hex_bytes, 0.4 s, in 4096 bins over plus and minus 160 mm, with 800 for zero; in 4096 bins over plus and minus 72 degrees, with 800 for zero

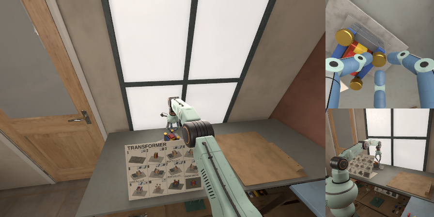R 76 613 658, 0 100 0, 79 0 61, 27, tips 0 -21 146, 19 11 146, -19 11 147. Base. Camera 734, 0 53 85, 100 0 0

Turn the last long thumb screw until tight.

8058028077FC7F32C4CE9800800800800800800800800800800800800
